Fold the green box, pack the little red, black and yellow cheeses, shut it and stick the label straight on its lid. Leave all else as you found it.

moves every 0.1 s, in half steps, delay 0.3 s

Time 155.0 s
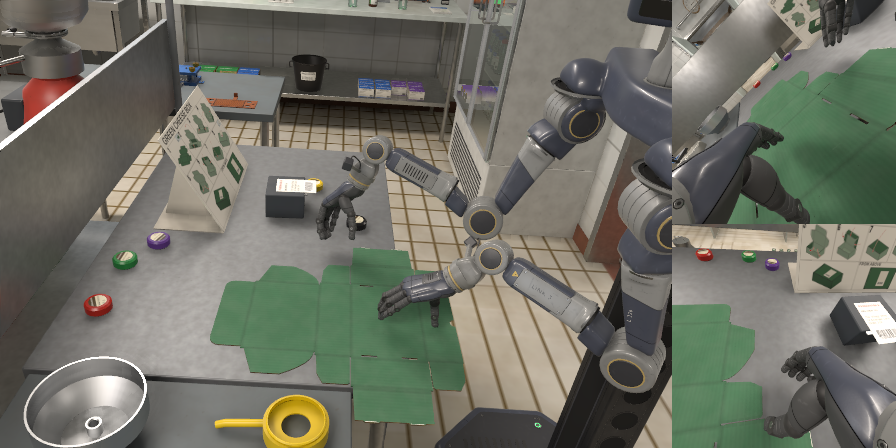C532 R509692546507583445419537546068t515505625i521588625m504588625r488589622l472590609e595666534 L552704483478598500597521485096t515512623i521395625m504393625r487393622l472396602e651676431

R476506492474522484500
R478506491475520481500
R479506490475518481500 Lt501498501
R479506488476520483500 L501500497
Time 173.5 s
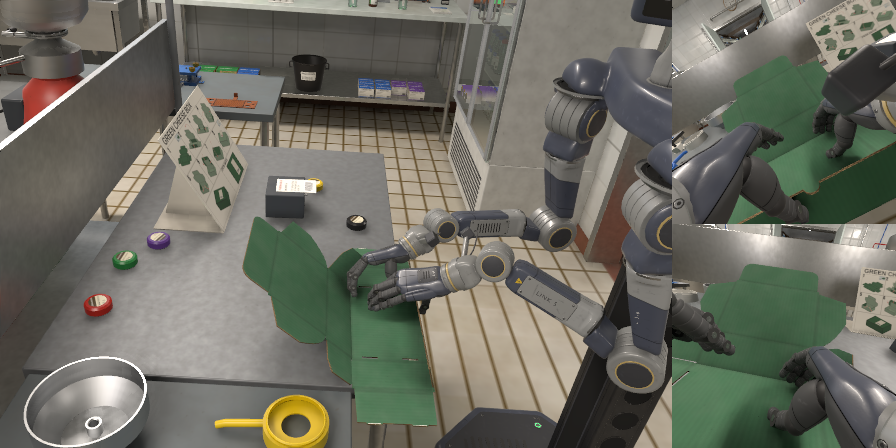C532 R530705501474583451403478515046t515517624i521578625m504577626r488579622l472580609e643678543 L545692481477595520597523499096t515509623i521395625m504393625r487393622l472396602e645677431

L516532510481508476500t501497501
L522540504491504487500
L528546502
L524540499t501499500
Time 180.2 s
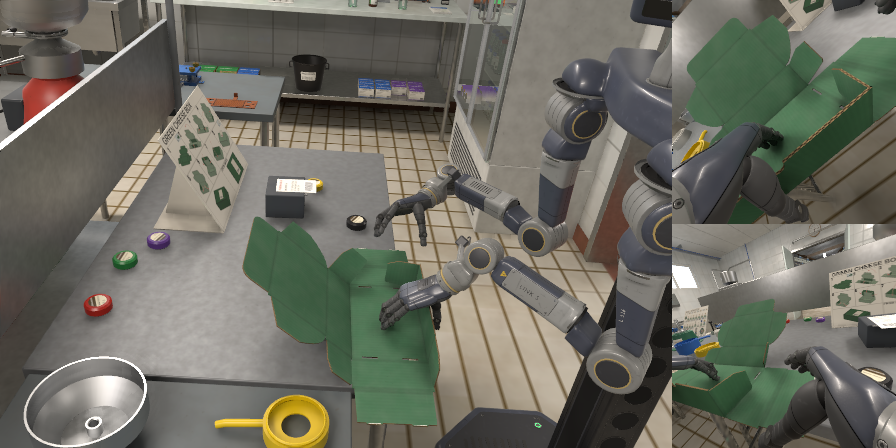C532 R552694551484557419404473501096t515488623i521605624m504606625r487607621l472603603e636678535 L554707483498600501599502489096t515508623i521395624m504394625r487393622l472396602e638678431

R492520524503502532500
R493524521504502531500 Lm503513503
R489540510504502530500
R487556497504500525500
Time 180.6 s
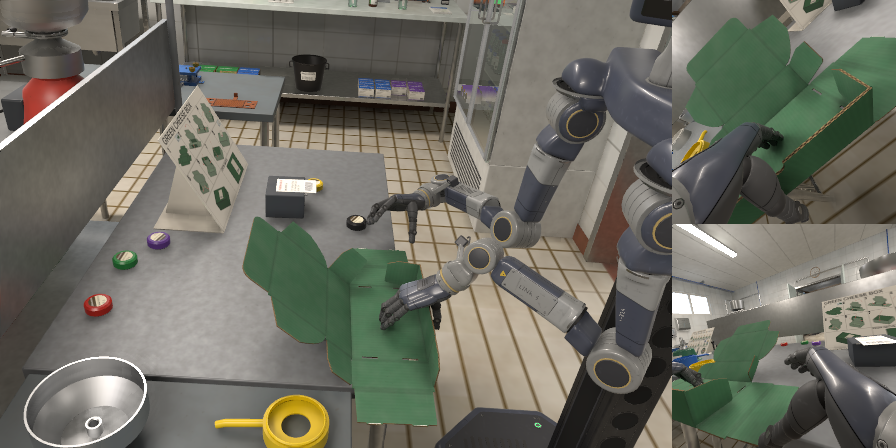C532 R549696560470548417413451503096t515488623i521605624m504606625r487607621l472603603e619676536 L554707483499600501599501489096t515508623i521395624m504394625r487393622l472396602e638678431

R490542494503500514500 Lt501499501
hold
hold
Lt500499500
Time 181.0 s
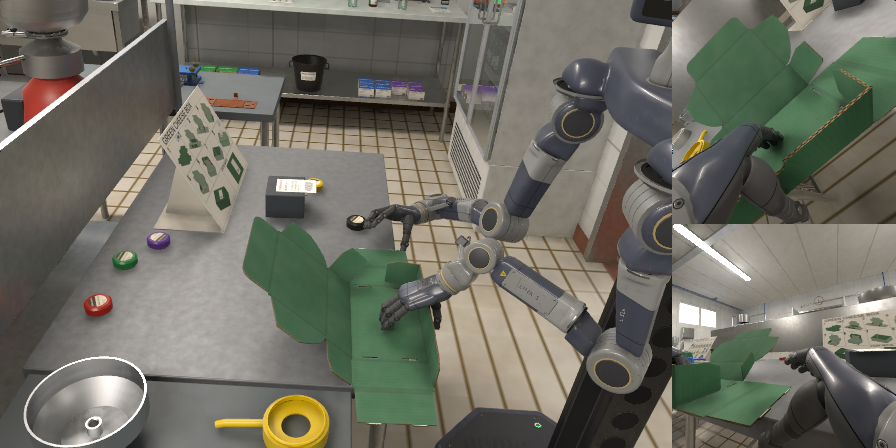C532 R546705562460542419425434502096t515488623i521605624m504606625r487607621l472603603e613675541 L554707483499600500599501489096t515508623i521395624m504394625r487393622l472396602e638678431

Lt500500499
hold
hold
R502502499 Lt499499501
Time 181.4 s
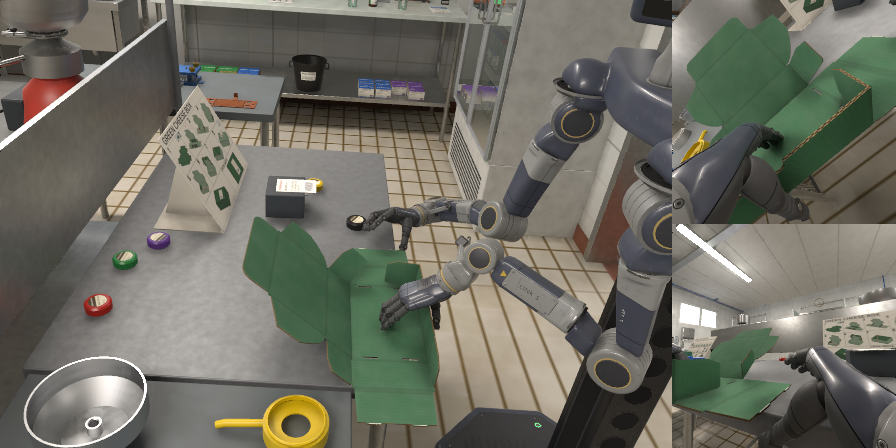C532 R546705562460542419426433502096t515488623i521605624m504606625r487607621l472603603e612674542 L554707483499600501599501489096t516507624i521395624m504394625r487393622l472396602e638678431

Lt499499501
Lm502513503
R500500500
hold
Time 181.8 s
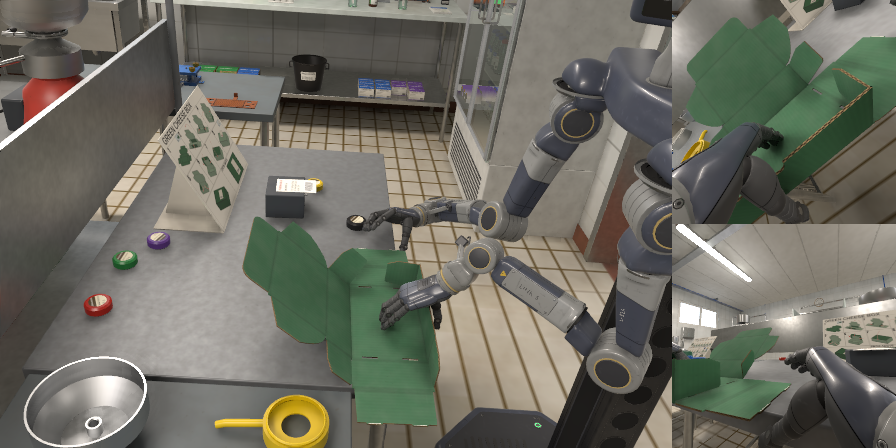C532 R546706562460542419426433502096t515488623i521605624m504606625r487607621l472603603e612674542 L554707483499600500599501489096t516508624i521395624m504394625r487393622l472396602e638678431

hold
Lt500501499
hold
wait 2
R499502471
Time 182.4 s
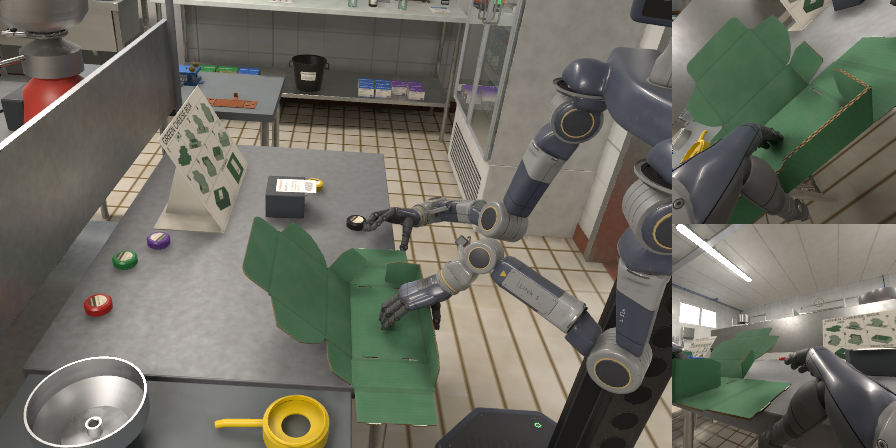C532 R546705562460542419426433502096t515488623i521605624m504606625r487607621l472603603e612674542 L554707483499600500599501489096t516507624i521395624m504394625r487393622l472396602e638678431

R498504447
R499488453498504496500 Lm503512503
R500466473497508495500
R499452489496512493500
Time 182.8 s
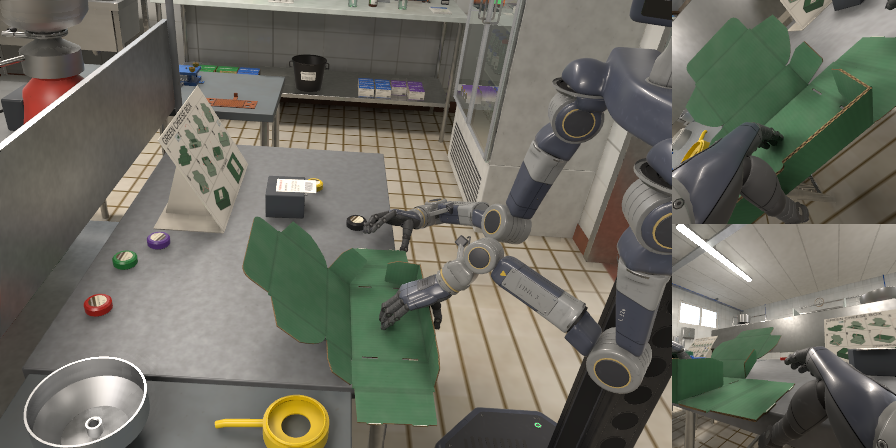C532 R546706556460542419425433502096t515488623i521605624m504606625r487607621l472603603e617676538 L554707483499600500599501489096t516508623i521395624m504394625r487393622l472396602e638678431

R496444497495514489500
R491440491494514483500
R486438480493514477500t501500500
R478444469491510473500
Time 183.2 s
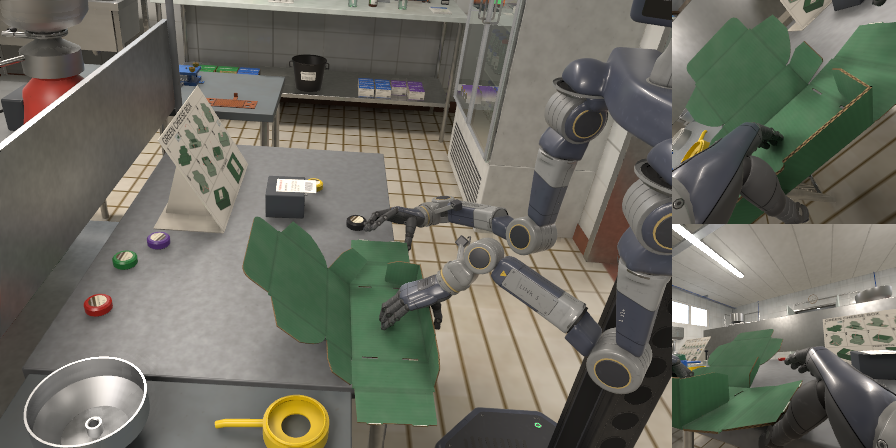C532 R546698553457543421422437508096t515488623i521605624m504606625r487607621l472603603e628678534 L554707483499600500599501489096t516508623i521395624m504394625r487393622l472396602e638678431

R471454461489508470500
R465468457490504467500t501502500
R461480457490500467500 Lm502513502
R459492462487502466500t502503500
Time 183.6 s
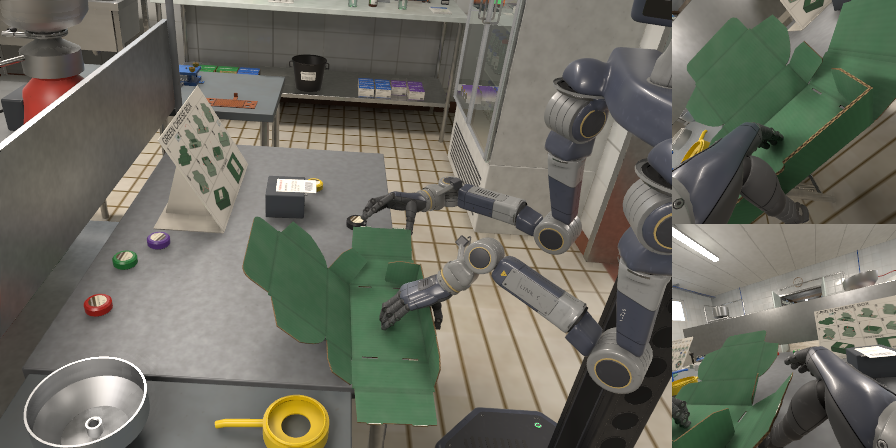C532 R541684546460547422412457519096t514486622i521605624m504606625r487607621l472603603e647678540 L554707483499600500599501489096t516509623i521395624m504393625r487393622l472396602e638678431

R460502469484504468500t503503501
R459506471483504470500t503504501
R460510473481506471500t503505502
R461512475480508470500e449494474 Lm503513503
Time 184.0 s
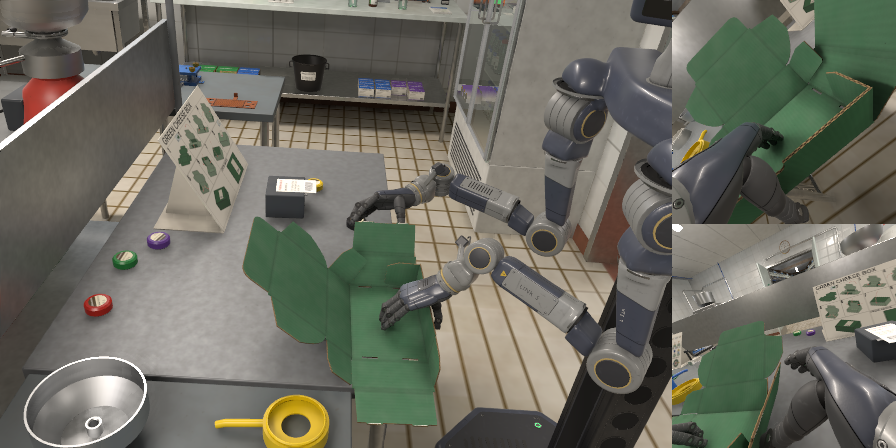C532 R534682539470549418405479522096t514489622i521605624m504606625r487607621l472603603e640678537 L554707483499600500599501489096t516509623i521395624m504393625r487393622l472396602e638678431

R459514476480508470500t502502501
R458520479481506471500
R457526486479508472500t502501500
R454530489478508473500
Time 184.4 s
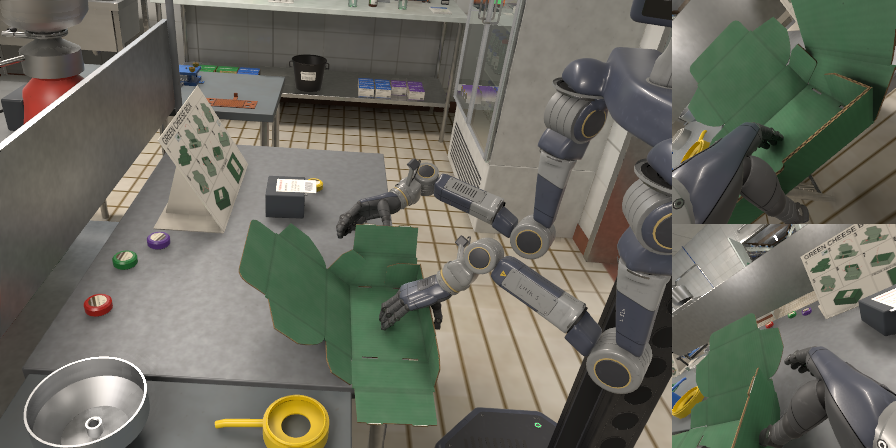C532 R526684533477543413404505527096t516492623i521605624m504606625r487607621l472603603e629678531 L554707483499600500599501489096t516509623i521395624m504393625r487393622l472396602e638678431

R454532489479508475500t501500500
R462526486481500480500
R472520485484490486500
R482512482485480492500 Lm502514504
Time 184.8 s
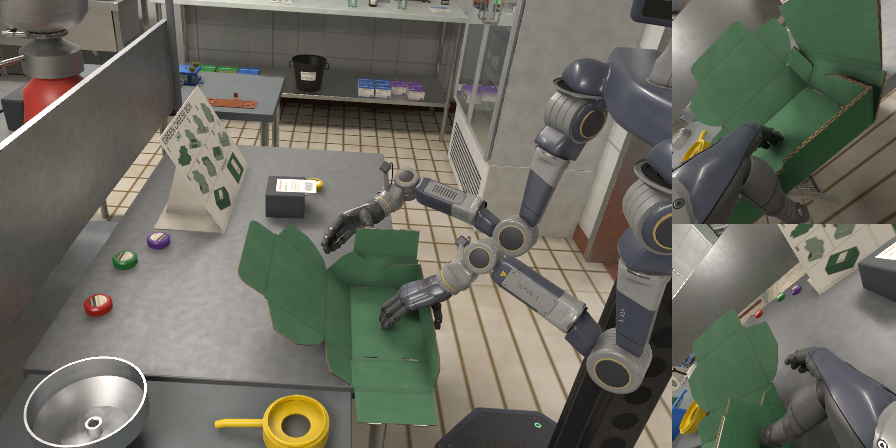C532 R516689529481532407409529529096t517492623i521605624m504606625r487607621l472603603e616675527 L554707483499600500599501489096t516509623i521395624m504393625r487393622l472396602e638678431

R490506480485472496500
R494502479487468500500t500501500
R494502479487468500500
R494502479487468500500
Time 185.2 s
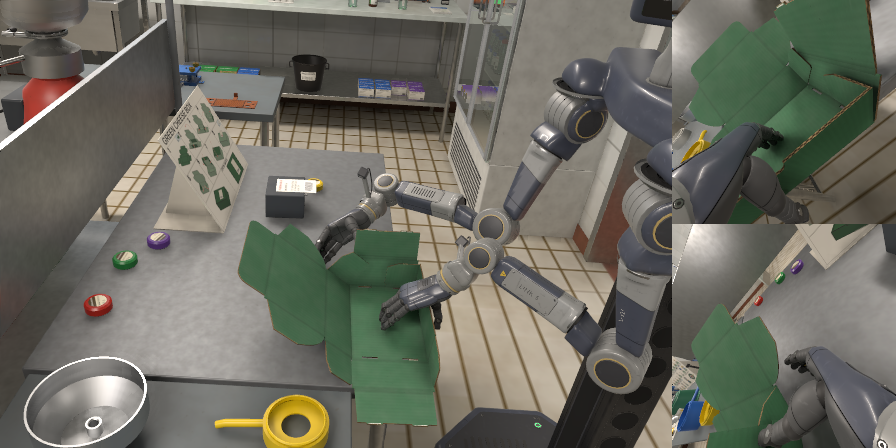C532 R511692525494520402410541514096t516491623i521605624m504606625r487607621l472603603e604670527 L554707483499600500599501489096t516509623i521395624m504394625r487393622l472396602e638678431

R494504479487470500500t500501500 Lm502513503
R493504477487470500500
R497502477488470499500
R520492486494482505500
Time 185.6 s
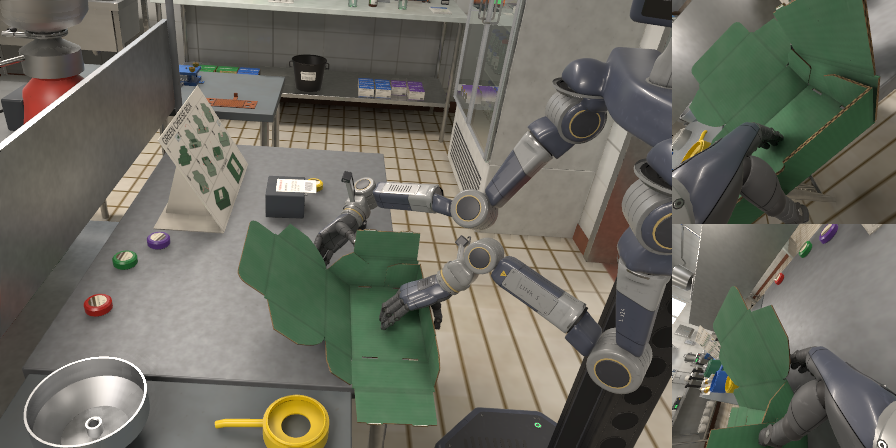C532 R511692521519509402410541487096t516492623i521605624m504606625r487607621l472603603e591663534 L554707483498600500599502489096t516509623i521395624m504394626r487393622l472396602e638678431

R543482492503494514500 Lm503512503
R557478494506496517500
R557476494507496514500
R555484493513498504500i500499501 Lm502511502
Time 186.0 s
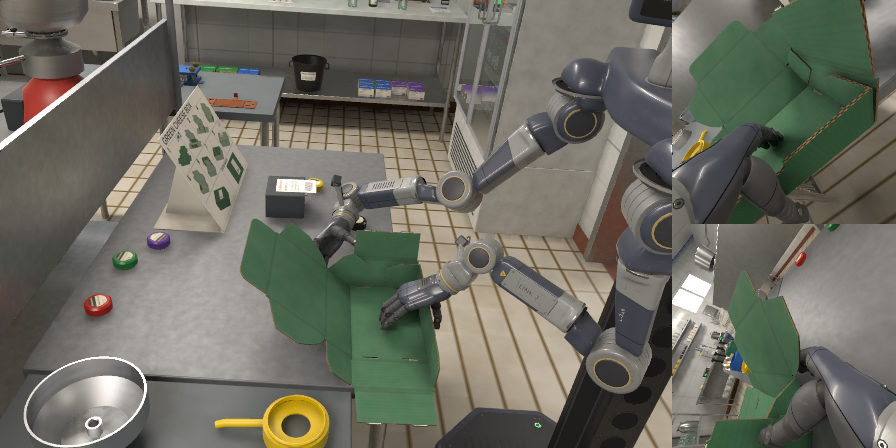C532 R515691518535505407412535469096t516493623i521606624m504606625r487607621l472603603e586659539 L554707483498600500599502489096t516509623i521395624m504395626r487393622l472396602e639678431

R550492493521496496500
R533496495515496495500
R512498496m500499501
hold
